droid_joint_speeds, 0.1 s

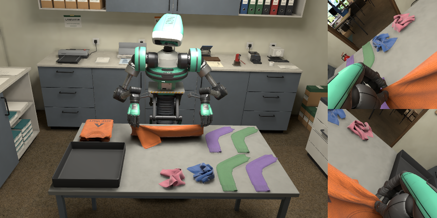R joints 20 27 -15 116 19 -87 25, 501 -207 130, 0 0 -100, 100 0 0, 0, tips 19 42 122, 24 58 127, 4 56 126, -13 49 122, -27 50 110. L joints 21 40 -21 118 27 -83 34, 490 220 131, 1 0 -100, -100 -1 -1, 0, tips 17 -46 121, 22 -59 126, 4 -52 123, -12 -50 122, -27 -52 109. Torso joints 318. Base. Camera 2074 -109 1012, -90 4 -44, 3 100 3

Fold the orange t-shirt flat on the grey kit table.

[-0.13, 0.09, 0.13, 0.43, 0.09, -0.29, 0.07, 1.00, 0.000, 0.000, 0.000, 0.000, 0.000, 0.000, 0.000, 0.000, 0.000, 0.000, 0.000, 0.000, 0.000, 0.000, 0.000, -0.14, 0.14, 0.17, 0.40, 0.12, -0.23, 0.11, 1.00, 0.000, 0.000, 0.000, 0.000, 0.000, 0.000, 0.000, 0.000, 0.000, 0.000, 0.000, 0.000, 0.000, 0.000, 0.000, 0.000, 0.000, 0.000, 0.00]
